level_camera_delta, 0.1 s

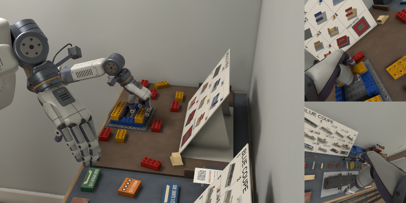R -149 518 795, 0 100 0, 77 0 -63, 96, tips 15 -12 123, 21 106 124, 4 106 125, -13 107 122, -28 104 102. L -26 826 1505, 2 100 -1, -98 2 21, 14, tips 15 -26 124, 15 -66 125, 6 -45 63, -10 -43 57, -22 -42 51. Base. Camera 1742, 1 45 89, 100 -2 0

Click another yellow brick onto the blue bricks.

R503501501500500500500 L500519501500500501486t504465486i506532486m500500499r500499499l501501500 B500500500
